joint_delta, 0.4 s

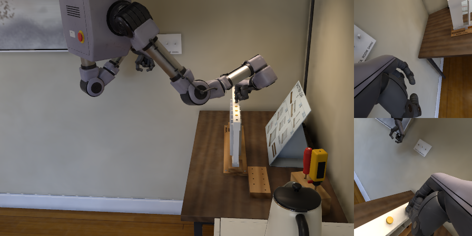R joints 27 20 79 76 -95 -69, 539 -240 248, 1 35 -94, 20 92 35, 0, tips 21 44 80, 20 46 124, 5 44 74, -11 40 66, -27 37 60. L joints -3 2 139 0 -106 -1, 371 285 306, -12 5 -99, -99 0 12, 9, tips 15 -29 108, 22 -63 109, 5 -43 74, -11 -40 66, -27 -37 60. Torso joints 673. Base. Camera -661 -1457 853, 54 76 -37, 81 -59 -3

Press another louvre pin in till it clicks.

R494514523511494519500t500500500i500502501m500500500r500500500l500500500 L502498501499498499501t500500500i500500500m500500499r500500499l500500499 B500500500
